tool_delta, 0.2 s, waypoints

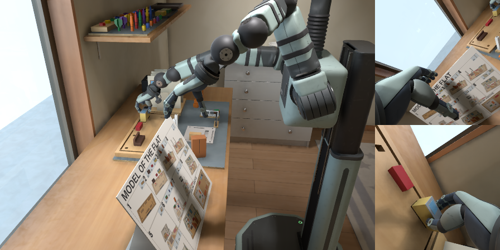R -213 624 1365, 3 97 25, -99 -1 14, 24, tips 13 22 104, 20 58 105, 5 58 105, -8 36 47. L -6 353 756, 0 100 0, 99 0 -15, 81, tips 13 10 103, 18 -89 104, 3 -89 105, -11 -90 102. Base. Camera 1458, -1 46 89, 100 1 0

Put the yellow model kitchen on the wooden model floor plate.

R502500508501500502485t501510497i499495499m500495498r500500500 L500500500500500500500 B500500500
